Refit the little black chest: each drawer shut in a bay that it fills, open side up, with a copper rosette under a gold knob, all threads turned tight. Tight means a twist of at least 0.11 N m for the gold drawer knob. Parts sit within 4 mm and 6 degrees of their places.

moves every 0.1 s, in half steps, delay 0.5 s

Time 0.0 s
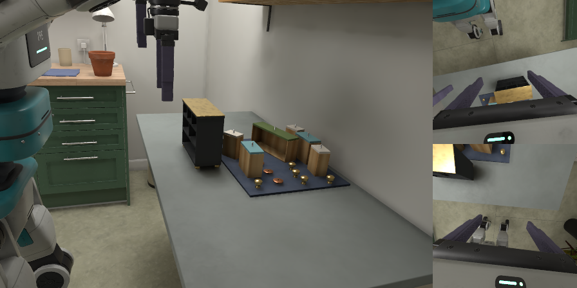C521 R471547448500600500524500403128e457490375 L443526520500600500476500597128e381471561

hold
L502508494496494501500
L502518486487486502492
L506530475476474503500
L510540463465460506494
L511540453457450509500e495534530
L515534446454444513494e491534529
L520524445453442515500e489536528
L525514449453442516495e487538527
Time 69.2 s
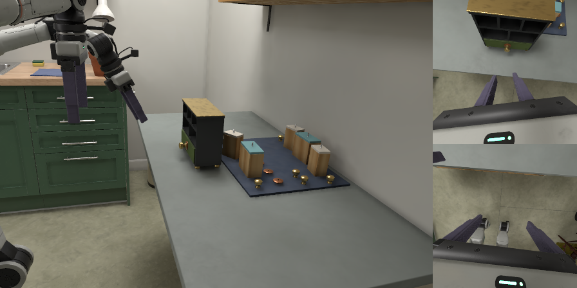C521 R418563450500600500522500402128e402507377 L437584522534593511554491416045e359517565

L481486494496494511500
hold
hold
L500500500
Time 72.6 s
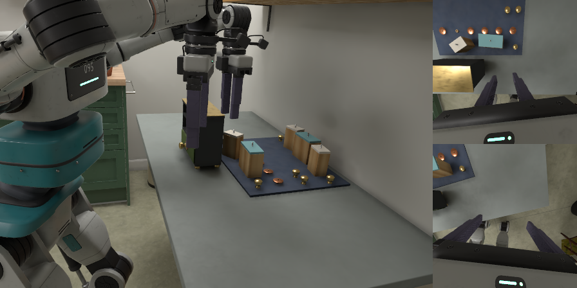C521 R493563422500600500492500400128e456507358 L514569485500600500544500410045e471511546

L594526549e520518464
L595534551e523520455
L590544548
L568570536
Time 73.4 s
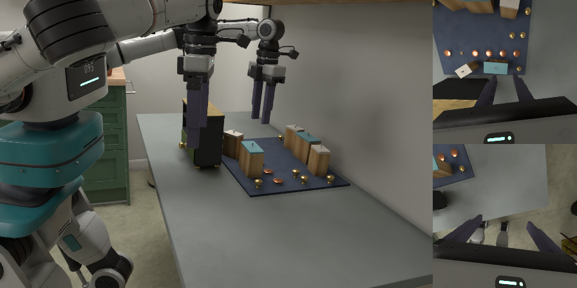C521 R493563422500600500492500400128e456507358 L543578501499600499545500411045e479520534

L502588501
L501560498
L500536500
L500518500
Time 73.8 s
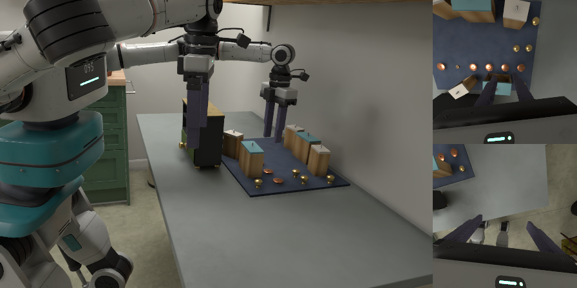C521 R493563422500600500492500400128e456507358 L551599505499600500546500411045e481533532

L500508500
L500504500
hold
hold
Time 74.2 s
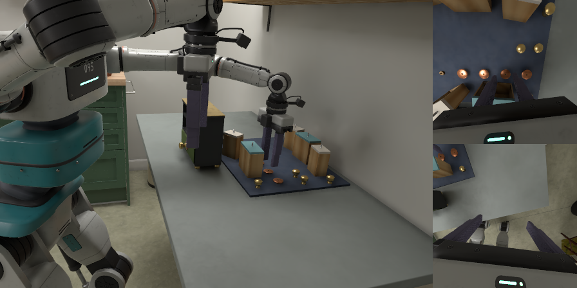C521 R493563422500600500492500400128e456507358 L551616505500600500546500411045e482539531

hold
L501510498
L501520498
L501522498
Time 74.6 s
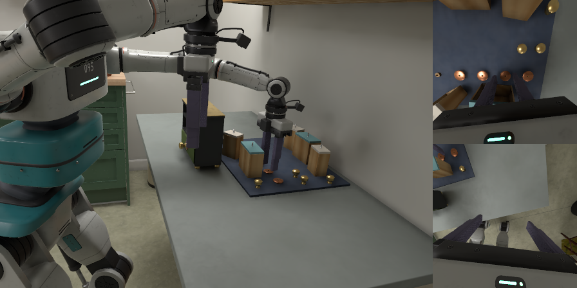C521 R493563422500600500492500400128e456507358 L551618505500600500546500411045e482539531

L503516499
L501510498
hold
hold
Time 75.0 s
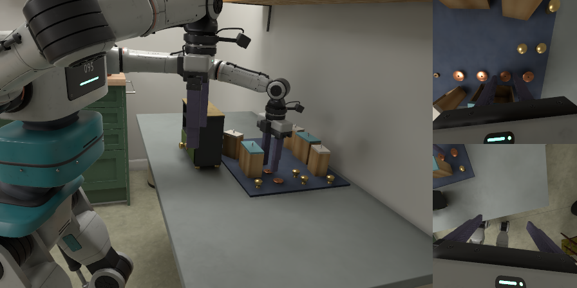C521 R493563422500600500492500400128e456507358 L551620505500600500546500411045e482541531

hold
L500498500500500500477
hold
L500500500
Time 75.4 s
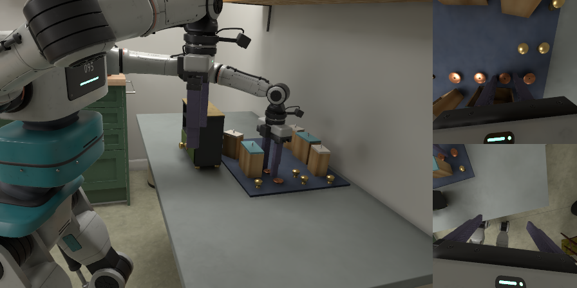C521 R493563422500600500492500400128e456507358 L552622505500600500546500411045e482542530

hold
hold
hold
L500488500
L500468500
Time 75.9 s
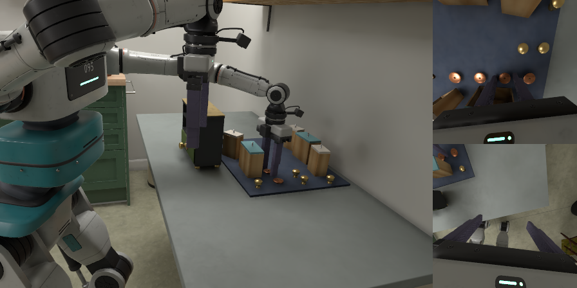C521 R493563422500600500492500400128e456507358 L552622505500600500546500411032e482542530

L500438500
L500408500
L497394501501480503500e496444499
L491400501501448503500e493444502
L485428501500422500500e491458516
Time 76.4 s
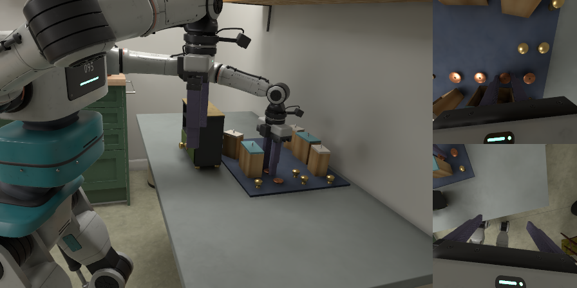C521 R493563422500600500492500400128e456507358 L552620505500600500546500411031e482540531

L482466505500406500500e491478522
L482490505499396502500e491488520
L482500503499394502500e492488518
L480502502500394500500
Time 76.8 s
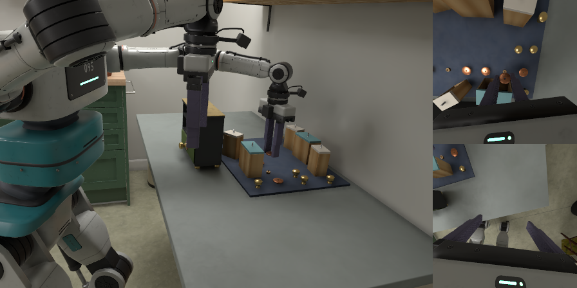C521 R493563422500600500492500400128e456506358 L551600505500600500556500417031e481529532

L482500503500394500500
L482500503499394502500
L482500503499394502500e491490516
L482500503500394500500e491484516
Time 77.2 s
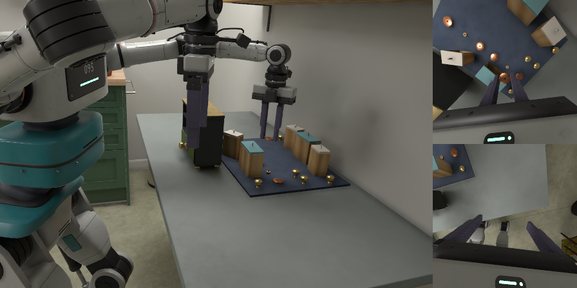C521 R493563422500600500492500400128e456507358 L547593506500600500599500486031e479525537

L480500502500394500500e490488518
L480500502499394502500e491488514
L482500505499394502500e491488514
L482500503500398500500e491488514
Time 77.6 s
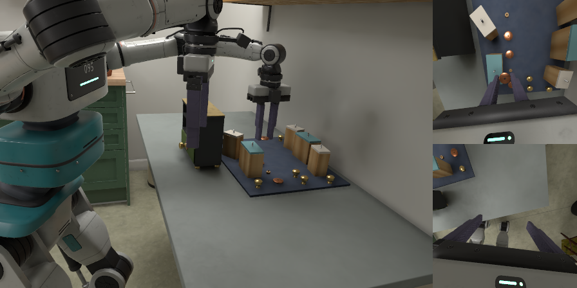C521 R493563422500600500492500400128e456507358 L543593506500600500584500555031e477523542

L484500503500406500500e491492514
L489504503500426500500e493494510
L491514501499456502500
L496516501500478500500
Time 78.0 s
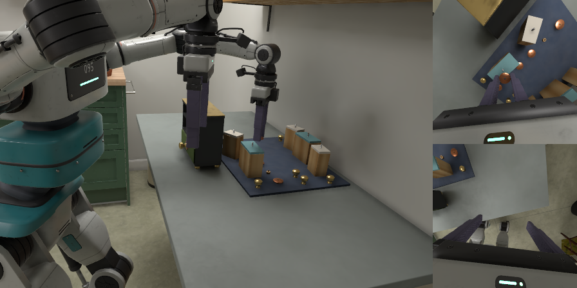C521 R493563422500600500492500400128e456507358 L539593507500600500517500598031e475520545

L498512499500490500500
L500506500500496500500
hold
hold
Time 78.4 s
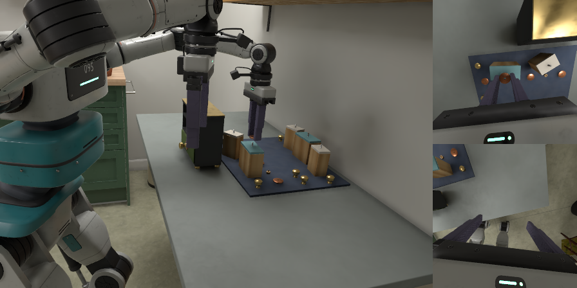C521 R493563422500600500492500400128e456507358 L536594508500600500456500590031e473519548

hold
hold
hold
hold
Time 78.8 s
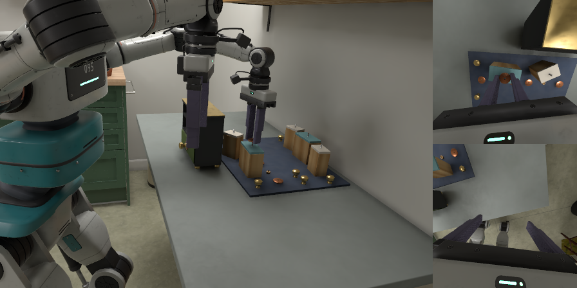C521 R493563422500600500492500400128e456507358 L536596508500600500450500586031e473520548

L500504500500498500500
L500508500
L500512500
L500512500
L500510500
L500510500
L500512500
L500508500
